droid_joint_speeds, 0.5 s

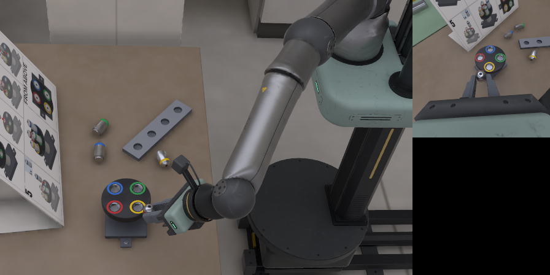R joints -52 69 14 43 -59 77 -66, 558 525 127, 59 -35 -72, -58 -81 -8, 22. Torso joints 582. Camera 614 1301 1273, -11 -64 -76, -99 7 9

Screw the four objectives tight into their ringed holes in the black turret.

[0.01, 0.05, -0.01, -0.07, -0.02, 0.02, -0.18, 0.87, 0.000]
